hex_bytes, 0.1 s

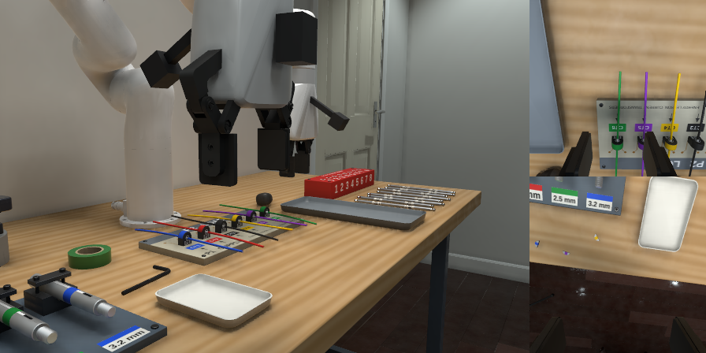R -14 45 383, 0 100 0, 45 0 89, 89. L 58 103 858, 1 100 0, -57 0 -82, 48. Camera 1033, 0 15 99, 100 0 0

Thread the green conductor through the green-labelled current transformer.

8007FF8008008008000008077FE7FE807804800115
